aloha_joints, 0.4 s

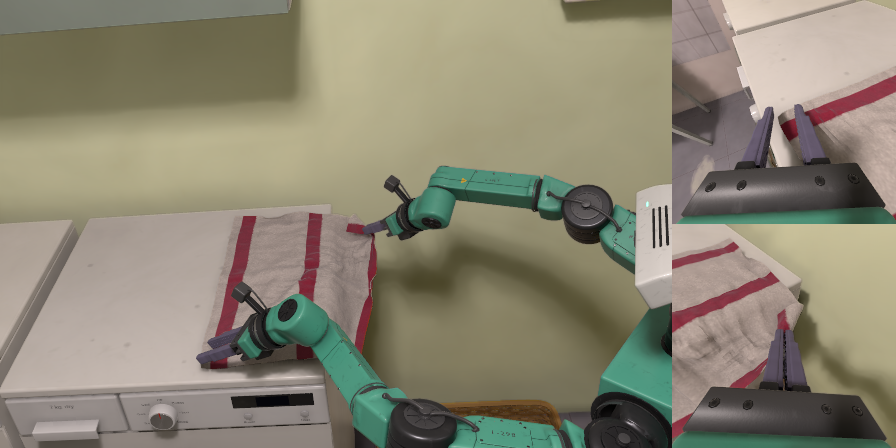R joints 108 16 -126 37 -83 36 35, 768 -165 865, 82 -8 -56, -9 -100 0, 2. L joints 102 41 -108 70 49 -50 -111, 746 329 893, 80 28 -53, 32 -95 0, 30. Torso joints 541. Camera -108 875 1799, 57 -60 -56, -76 -64 -8
[1.783, 0.710, -1.893, 1.218, 0.855, -0.865, -1.929, 0.37, 1.891, 0.280, -2.207, 0.654, -1.456, 0.623, 0.619, 0.02, 0.541]

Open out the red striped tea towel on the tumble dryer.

[1.751, 0.668, -1.898, 1.168, 0.853, -0.901, -1.881, 0.37, 1.890, 0.279, -2.207, 0.651, -1.456, 0.624, 0.620, 0.00, 0.541]
